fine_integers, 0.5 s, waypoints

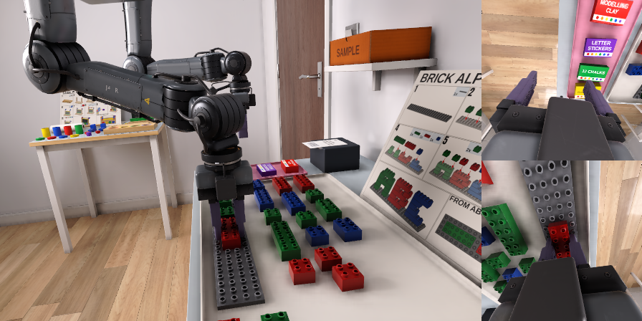R 283 -325 788, 0 0 -100, -99 -12 0, 30. L 319 140 880, 0 0 -100, 0 -100 0, 94. Base. Camera 323 -821 1062, -2 96 -28, 100 0 -7
28282,-32515,78758,-23439,20847,-19,3034,31938,13999,88038,31413,1,2,9400,0,0,0

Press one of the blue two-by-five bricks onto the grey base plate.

28285,-32516,79163,-23429,20857,-24,4434,31951,14008,88080,31416,0,1,9400,-4,18,-2
